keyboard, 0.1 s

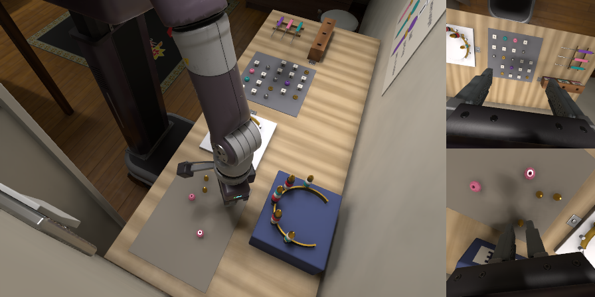R 27 572 240, -1 100 0, -24 -1 97, 22. L 157 336 706, 0 100 0, 45 0 90, 94. Base. Camera 1398, 2 84 54, 100 -3 0

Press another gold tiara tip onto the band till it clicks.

R> f3
